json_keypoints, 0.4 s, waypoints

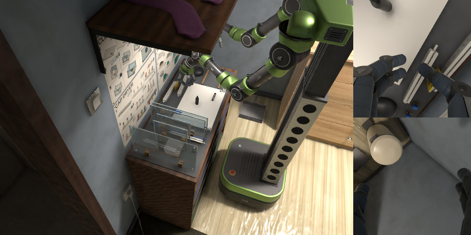R 561 -566 918, 16 -51 -84, 82 -40 41, 126, tips 0 -75 146, 12 74 147, -12 74 147. L 590 -2 927, -4 -1 -100, 93 37 -4, 16, tips 0 17 145, 12 -17 146, -12 -16 147. Base. Camera 185 1222 2105, 23 -60 -76, -93 -36 0
{"right": {"points": [541.0, -504.3, 1018.9, 500.7, -536.4, 888.2, 620.5, -595.4, 947.4], "thumb": [0.0, -74.9, 145.6], "index": [11.5, 73.7, 146.7], "middle": [-11.5, 73.7, 146.7]}, "left": {"points": [594.4, -1.7, 1046.6, 606.8, 4.3, 926.1, 573.4, -9.1, 927.4], "thumb": [0.0, 16.7, 144.9], "index": [11.5, -17.2, 146.2], "middle": [-11.5, -15.6, 146.5]}, "base": [0.0, 0.0, 0.000]}

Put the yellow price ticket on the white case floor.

{"right": {"points": [540.6, -503.9, 1019.0, 500.5, -536.1, 888.2, 620.2, -595.1, 947.7]}, "left": {"points": [681.7, -52.7, 1034.1, 699.8, -52.9, 914.1, 663.5, -52.9, 914.1], "thumb": [0.0, 17.2, 145.5], "index": [11.5, -16.3, 146.2], "middle": [-11.5, -16.1, 147.1]}, "base": [0.1, -0.1, 0.000]}
